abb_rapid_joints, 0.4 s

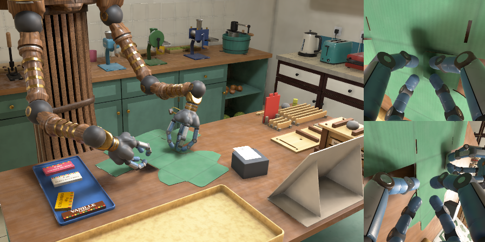R joints 32 37 -35 68 74 -95 -38, 756 -162 72, -1 80 -60, 71 43 57, 33, tips 0 -26 178, 27 0 179, 0 27 179, -26 5 178. L joints 10 33 -21 77 38 -100 -26, 757 69 35, 1 -44 -90, -71 63 -32, 34, tips 0 26 178, 27 0 179, 0 -28 178, -27 1 178. Torso joints 368. Base. Camera 1764 -1062 807, -61 69 -39, 75 67 2
T_ROB_R: MoveAbsJ [32.0,36.7,-35.2,68.1,73.9,-95.1,-37.6], vmax, fine, tool0;
T_ROB_R: g_MoveTo 33.4;
T_ROB_R: Set_thumb [0.0,-25.6,177.8];
T_ROB_R: Set_index [27.4,0.0,178.6];
T_ROB_R: Set_middle [0.0,27.4,178.6];
T_ROB_R: Set_ring [-25.5,4.8,177.6];
T_ROB_L: MoveAbsJ [9.6,32.9,-21.1,77.1,38.0,-100.1,-26.0], vmax, fine, tool0;
T_ROB_L: g_MoveTo 33.6;
T_ROB_L: Set_thumb [0.0,25.6,178.0];
T_ROB_L: Set_index [27.5,0.0,178.9];
T_ROB_L: Set_middle [0.1,-27.6,178.3];
T_ROB_L: Set_ring [-26.5,1.1,178.5];
Set_torso [368.4];
Set_base [0.0,0.0,0.0];

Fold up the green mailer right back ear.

T_ROB_R: MoveAbsJ [29.9,36.3,-36.7,71.4,74.7,-92.7,-33.2], vmax, fine, tool0;
T_ROB_R: g_MoveTo 37.0;
T_ROB_R: Set_thumb [0.0,-29.2,180.3];
T_ROB_R: Set_index [27.7,0.0,178.7];
T_ROB_R: Set_middle [0.0,27.7,178.7];
T_ROB_R: Set_ring [-28.1,3.9,179.3];
T_ROB_L: MoveAbsJ [9.5,32.3,-21.0,76.3,38.4,-99.1,-26.6], vmax, fine, tool0;
T_ROB_L: g_MoveTo 51.9;
T_ROB_L: Set_thumb [0.0,43.1,184.0];
T_ROB_L: Set_index [27.6,0.0,178.4];
T_ROB_L: Set_middle [0.0,-27.9,178.5];
T_ROB_L: Set_ring [-38.0,1.6,182.5];
Set_torso [366.3];
Set_base [0.0,0.1,0.0];
